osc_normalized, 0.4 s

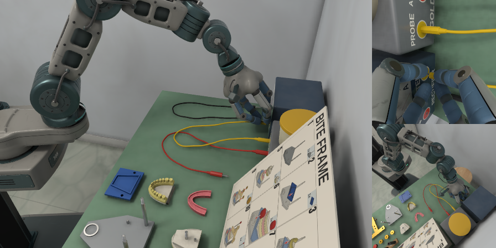R 754 30 61, 49 -14 -86, -39 85 -36, 20, tips 0 -26 158, 13 0 159, 0 12 159, -18 0 157. Base. Camera 533 -683 607, 1 78 -62, 100 -3 -2

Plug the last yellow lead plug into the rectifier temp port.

[0.003, 0.001, -0.002, 0.000, 0.000, 0.000, 0.67, 0.000, 0.000, 0.000, 0.086, 0.000, 0.021, 0.000, 0.088, 0.022, 0.000, 0.000, 0.000, 0.000, 0.000, 0.000]
